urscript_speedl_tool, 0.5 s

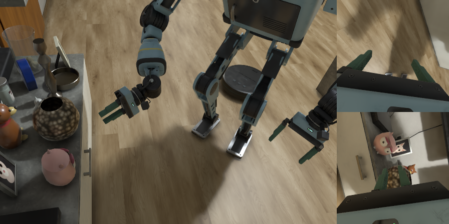R -173 721 665, -78 26 -56, -28 -96 -6, 28. L 456 707 550, -39 91 -15, -80 -26 54, 110. Camera 1214, 6 71 70, 100 -8 0

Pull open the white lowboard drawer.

speedl(in_tool([-0.010, -0.090, 0.025, 0.00, 0.00, 0.00]), a=5) # right
rq_move(189) # right
speedl(in_tool([-0.031, -0.023, 0.085, 0.00, 0.00, 0.00]), a=5) # left
rq_move(0) # left
